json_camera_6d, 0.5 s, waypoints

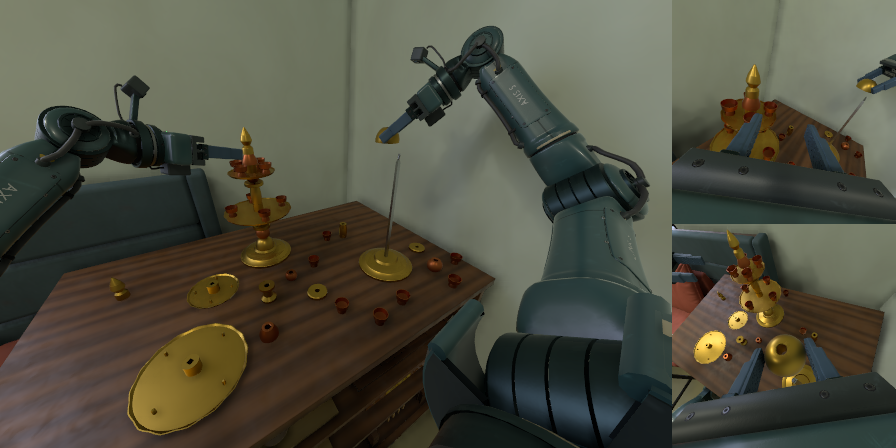R 122 -207 521, -67 47 57, 39 -43 81, 56. L -229 -148 464, 52 -18 83, 85 24 -48, 60. Base. Head -39 29. Camera 440, 0 -88 -48
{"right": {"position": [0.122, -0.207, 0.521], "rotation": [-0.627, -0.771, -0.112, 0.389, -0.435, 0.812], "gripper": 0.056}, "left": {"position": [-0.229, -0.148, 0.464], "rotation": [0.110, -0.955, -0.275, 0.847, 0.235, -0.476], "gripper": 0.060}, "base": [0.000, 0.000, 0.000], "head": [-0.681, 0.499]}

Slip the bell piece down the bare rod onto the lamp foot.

{"right": {"position": [0.150, -0.202, 0.518], "rotation": [-0.647, -0.746, -0.159, 0.312, -0.449, 0.837], "gripper": 0.046}, "left": {"position": [-0.229, -0.148, 0.464], "rotation": [0.110, -0.955, -0.276, 0.847, 0.235, -0.476], "gripper": 0.060}, "base": [0.000, 0.000, 0.000], "head": [-0.684, 0.499]}
